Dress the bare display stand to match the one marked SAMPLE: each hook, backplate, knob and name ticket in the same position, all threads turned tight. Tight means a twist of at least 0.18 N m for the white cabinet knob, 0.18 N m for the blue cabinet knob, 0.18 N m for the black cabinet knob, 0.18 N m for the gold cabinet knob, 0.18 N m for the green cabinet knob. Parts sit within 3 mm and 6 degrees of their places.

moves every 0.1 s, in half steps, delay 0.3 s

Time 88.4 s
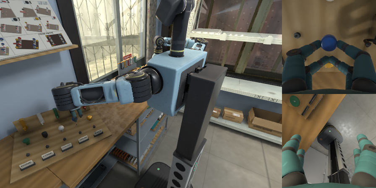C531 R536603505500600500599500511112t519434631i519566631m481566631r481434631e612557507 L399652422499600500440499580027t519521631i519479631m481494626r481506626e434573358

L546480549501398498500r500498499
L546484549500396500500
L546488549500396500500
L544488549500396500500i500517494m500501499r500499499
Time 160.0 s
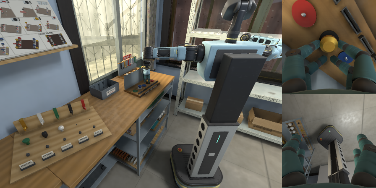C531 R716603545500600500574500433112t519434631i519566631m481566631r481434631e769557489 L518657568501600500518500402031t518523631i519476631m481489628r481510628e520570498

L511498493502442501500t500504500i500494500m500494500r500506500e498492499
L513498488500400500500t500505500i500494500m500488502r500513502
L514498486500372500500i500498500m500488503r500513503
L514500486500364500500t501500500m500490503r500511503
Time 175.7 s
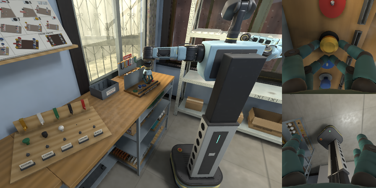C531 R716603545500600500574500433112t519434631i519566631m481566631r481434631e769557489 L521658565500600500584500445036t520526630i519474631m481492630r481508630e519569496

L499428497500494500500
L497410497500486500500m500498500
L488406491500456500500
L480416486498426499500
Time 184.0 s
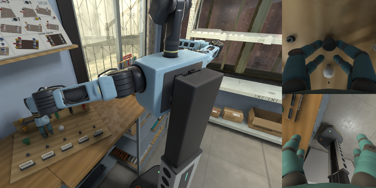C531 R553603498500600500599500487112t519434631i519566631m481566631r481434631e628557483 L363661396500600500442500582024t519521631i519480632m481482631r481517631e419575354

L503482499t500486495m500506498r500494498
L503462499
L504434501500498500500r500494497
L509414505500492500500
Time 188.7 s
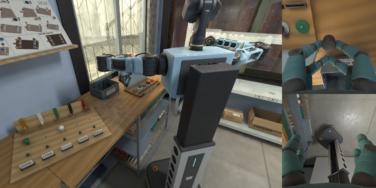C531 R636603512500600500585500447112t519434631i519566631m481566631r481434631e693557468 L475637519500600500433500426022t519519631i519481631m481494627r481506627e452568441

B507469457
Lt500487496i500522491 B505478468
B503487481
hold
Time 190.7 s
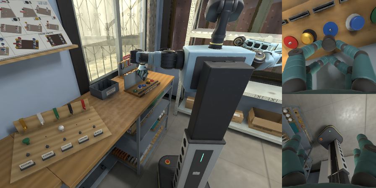C531 R679603505500600500571500429112t519434631i519566631m481566631r481434631e729557446 L508645562500600499418500443022t519519631i519481631m481494627r481506627e496572488

hold
L505510491
L509522482
L510530478
L507530481
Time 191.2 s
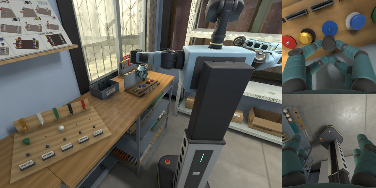C531 R679603505500600500571500429112t519434631i519566631m481566631r481434631e729557446 L508646562500600500418500443022t519519631i519481631m481494627r481506627e496573488

L505526487
L503522493
L501516496
L501514498
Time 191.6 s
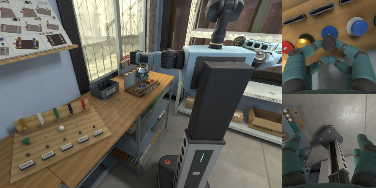C531 R679603505500600500571500429112t519434631i519566631m481566631r481434631e729557446 L509651560500600500418500443022t519519631i519481631m481494627r481506627e495574487

hold
L501504498
hold
hold
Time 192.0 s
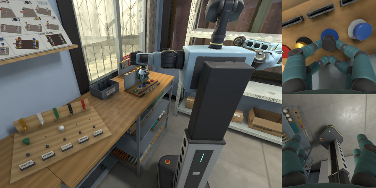C531 R679603505500600500571500429112t519434631i519566631m481566631r481434631e729557446 L510655559500600500418500443022t519519631i519481631m481494627r481506627e496575487

hold
L508502501500548500500
L516502504500598500500
L523502502502632501500
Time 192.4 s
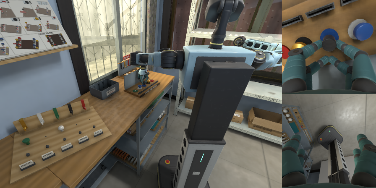C531 R679603505500600500571500429112t519434631i519566631m481566631r481434631e729557446 L510655559500600500418500443021t519519631i519481631m481494627r481506627e496576487

L524502498502642501500
L524502494500644500500
L523502489500644500500
L519502484500642500500e496492499
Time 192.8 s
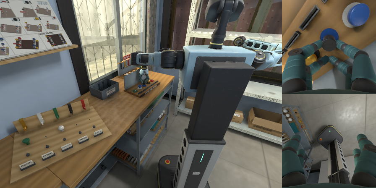C531 R679603505500600500571500429112t519434631i519566631m481566631r481434631e729557446 L512655560500600500400500497021t519519631i519481631m481494627r481506627e497576488

L516502480500642500500
L510502478500642500500
L507502477500644500500
L501502475500644500500
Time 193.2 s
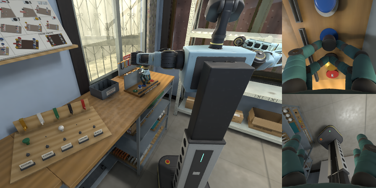C531 R679603505500600500571500429112t519434631i519566631m481566631r481434631e729557446 L516655558500600500434500575021t519519631i519481631m481494627r481506627e497576488

L497502475500644500500
L491502478500644500500
L486502480500644500500
L482502485500642500500
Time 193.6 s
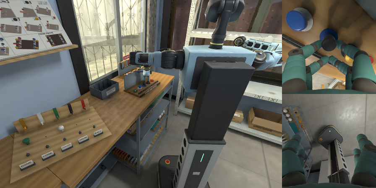C531 R679603504500600500571500429112t519434631i519566631m481566631r481434631e729557447 L518655554499600500517500599021t519519631i519481631m481494627r481506627e494575486

L479502488498642499500
L477502493498644499500e494494493
L477502498498644499500e496492499
L477502504500644500500
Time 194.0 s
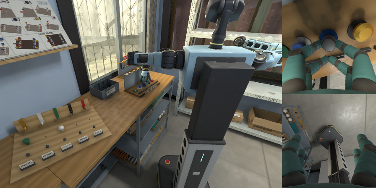C531 R679603504500600500571500429112t519434631i519566631m481566631r481434631e729557447 L515655550499600501587500550021t519518631i519481631m481494627r481506627e491574483

L479502509500644500500
L482502514500644500500
L485502518500642500500
L490502520500642500500
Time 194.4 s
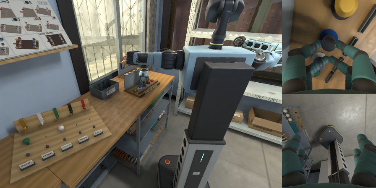C531 R679603504500600500571500429112t519434631i519566631m481566631r481434631e729557447 L511655550500600500593501464021t519518631i519481631m481494627r481506627e490573482

L494502521499636502500
L499502515499594502500
L502502507499548502500
hold
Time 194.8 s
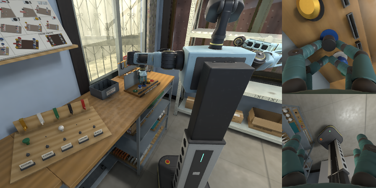C531 R679603505500600500571500429112t519434631i519566631m481566631r481434631e729557447 L508655553500600500531500405021t519518631i519481631m481494627r481506627e491574483

hold
hold
L503502499500498500500t500490497i500517494m500505498r500495498
L503502499500496500500t500497499i500506498m500502499r500498499
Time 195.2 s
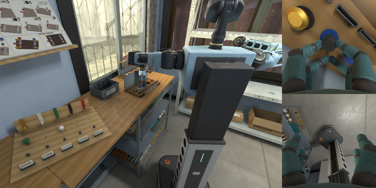C531 R679603505500600500571500429112t519434631i519566631m481566631r481434631e729557447 L507655555500600500501500400021t519519631i519481631m481494627r481506627e492574484

L505502498500492500500t500501500i500499500m500499500r500501500
L508502496500480500500t500503500i500497500m500497500r500503500
L512502492500442500500t500504500i500495500m500495500r500505500
L513500488500402500500t500505500i500494500m500489502r500512502e498494499
L513498483502374501500i500497500m500488503r500513503
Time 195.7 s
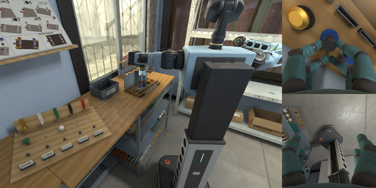C531 R679603505500600500571500429112t519434631i519566631m481566631r481434631e729557447 L508655555500600500503500400024t519520631i519481631m481493627r481507627e492574484

L513498483502364501500t500501500i500499500m500489503r500511503
L512498485500362500500t500499500i500501500m500492502r500507502
L512498490501362498500
L515500493501362498500r500503501
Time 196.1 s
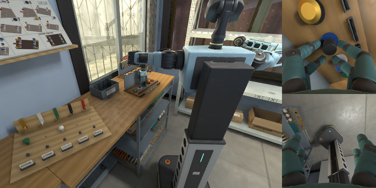C531 R679603505500600500571500429112t519434631i519566631m481566631r481434631e729557446 L510656553500600500551500414034t519525631i519475631m481484629r481516629e492573484

L516500497500362500500
L517500500500362500500
L516498504500362500500e510498512
L515498506500362500500
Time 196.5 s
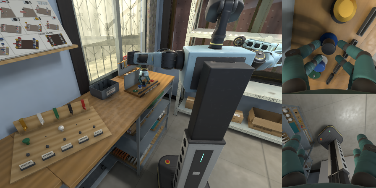C531 R679603505500600500571500429112t519434631i519566631m481566631r481434631e729557447 L512655552500600500599500483033t519525631i519476631m481477630r481523631e491574483

L512498509500362500500
L509500510500362500500
L504500512502362501500
L503498514502362501500
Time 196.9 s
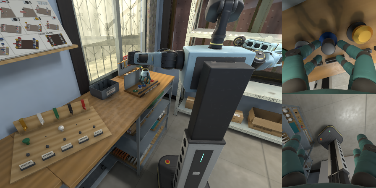C531 R679603505500600500571500429112t519434631i519566631m481566631r481434631e729557447 L515655552500600500577500564032t519524631i519476631m481477631r481524631e492574484

L499498515502362501500
L495498513500364500500
L493498512500364500500e513500511
L489498511500362500500e511496511
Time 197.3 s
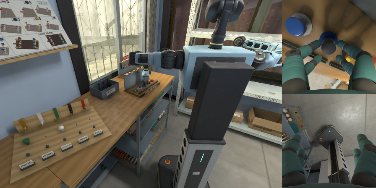C531 R679603505500600500571500429112t519434631i519566631m481566631r481434631e729557446 L516656555500600500501500600032t519524631i519476631m481477631r481524631e494575486

L486498508502362501500
L485498505502362501500
L485500501502362501500
L484500498501362498500
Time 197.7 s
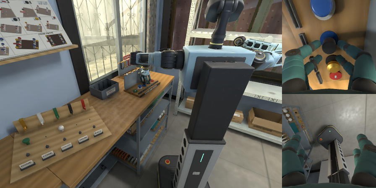C531 R679603505500600500571500429112t519434631i519566631m481566631r481434631e729557446 L515655558500600500425500566032t519524631i519476631m481477631r481524631e496575488

L482498496501362498500
L481498493501362498500
L479498492500370500500
L485500494500410500500
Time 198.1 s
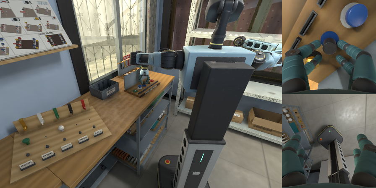C531 R679603505500600500571500429112t519434631i519566631m481566631r481434631e729557446 L512656558499600500401499486032t519524631i519476631m481477631r481524631e496575488

hold
hold
hold
hold
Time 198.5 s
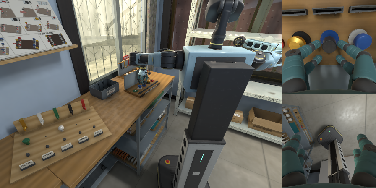C531 R679603505500600500571500429112t519434631i519566631m481566631r481434631e729557446 L509655558500600500439500420032t519524631i519476631m481477631r481524631e495576486

Lt500495500i500505500m500504501r500495500
hold
Lt500495500i500505500m500504500r500495500
Lt500501500i500505500m500505500r500495500
Lt500493498i500509497m500509497r500492497
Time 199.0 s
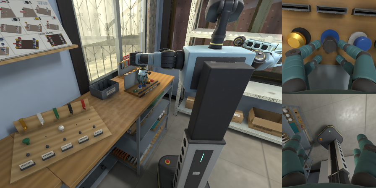C531 R679603505500600500571500429112t519434631i519566631m481566631r481434631e729557446 L509656558500600500444500417031t519524631i519477631m481477631r481523631e495576486

Lt500487495i500519493m500518493r500483493
Lt500481492i500525488m500523489r500478489
Lt500482493i500524489m500517492r500483492
L504498501500526500500t500481493i500525488m500512494r500488494
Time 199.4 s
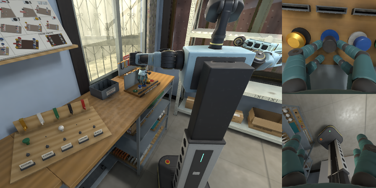C531 R679603505500600500571500429112t519434631i519566631m481566631r481434631e729557447 L509655558500600500443500417025t519522631i519481631m481483631r481517631e495576486

L511498506500572500500
L516498508500614500500t500487496i500518493m500504499r500496499
L521498508500634500500t500485495i500521491m500507497r500493497
L522498504500640500500t500483494i500523490m500509495r500491496e513498511
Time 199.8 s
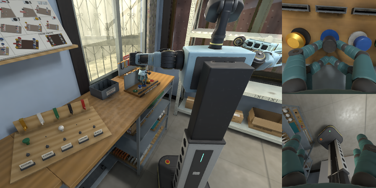C531 R679603505500600500571500429112t519434631i519566631m481566631r481434631e729557446 L509656558500600500440500420022t519520630i519482631m481494626r481506626e495576486

L523498500500640500500t500481493i500526488m500512494r500488494e510494508
L523498496500640500500
L521498491500640500500
L518498486500640500500
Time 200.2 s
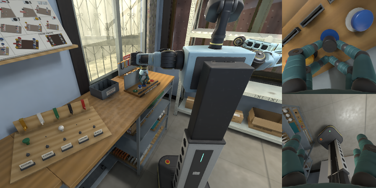C531 R679603505500600500571500429112t519434631i519566631m481566631r481434631e729557446 L512656560500600500401500483022t519520631i519482631m481494627r481506627e497576488

L515498482500640500500
L512498479500640500500
L508498478500642500500
L503498475500642500500
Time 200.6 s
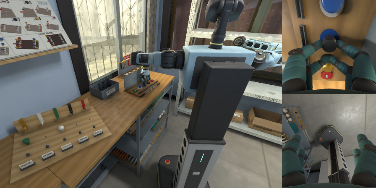C531 R679603505500600500571500429112t519434631i519566631m481566631r481434631e729557446 L516656558500600500424500565021t519519631i519482631m481494627r481506627e497576488

L498498476500640500500
L493498478500640500500e486492486
L488498481500640500500e487488489
L485498484500642500500t499483494
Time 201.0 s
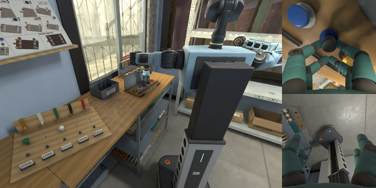C531 R679603505500600500571500429112t519434631i519566631m481566631r481434631e729557446 L517656555500600500502500600021t519519631i519481631m481494627r481506627e494575486

L482498487500642500500
L479498492500640500500
L478498496500640500500
L478498500500640500500t500485494i500526488m500510495r500490495
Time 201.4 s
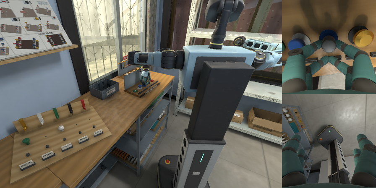C531 R679603505500600500571500429112t519434631i519566631m481566631r481434631e729557447 L516656551500600500578500562021t519518631i519481631m481494627r481506627e492574484

L479498505500642500500
L481498510500642500500i500525489m500509495r500491495
L484498515500640500500
L489498517500640500500e512498513
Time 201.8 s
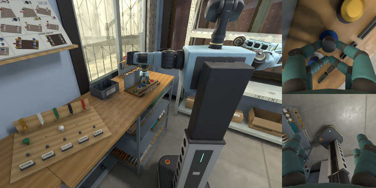C531 R679603505500600500571500429112t519434631i519566631m481566631r481434631e729557447 L512656550500600500598500480022t518519631i519481631m481494627r481506627e490573482

L492498521500640500500e516498519
L497498518500616500500
L500498511500568500500
Lt501483494i500526488m500511495r500489495
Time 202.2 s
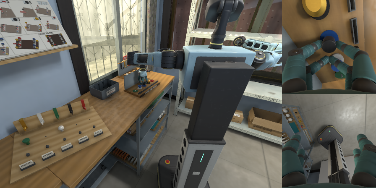C531 R679603505500600500571500429112t519434631i519566631m481566631r481434631e729557447 L508656553500600500547500411022t518519631i519481631m481494627r481506627e491574483

hold
hold
hold
Lt500491497i500514495m500506497r500495497
